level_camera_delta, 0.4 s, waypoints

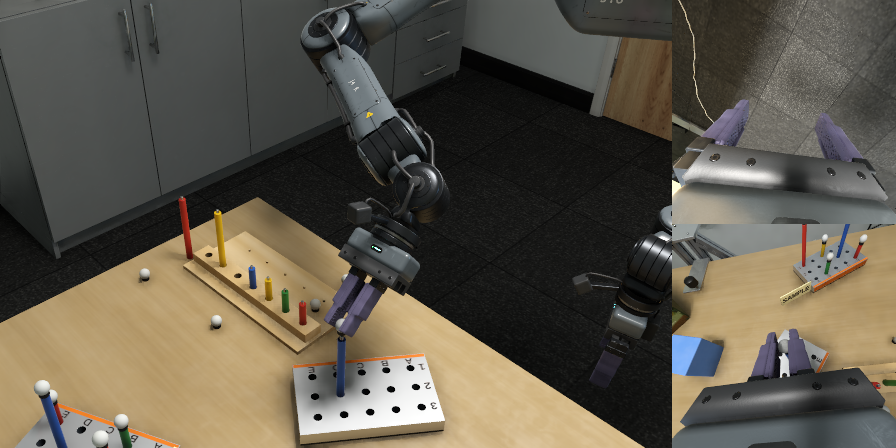R 17 679 704, -52 64 -57, -74 0 68, 17. L 466 891 837, -16 99 -5, 45 12 88, 94. Base. Camera 1594, 1 59 81, 100 -1 0

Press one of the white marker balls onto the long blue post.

R500510501500500500483 L500500500 B500500500
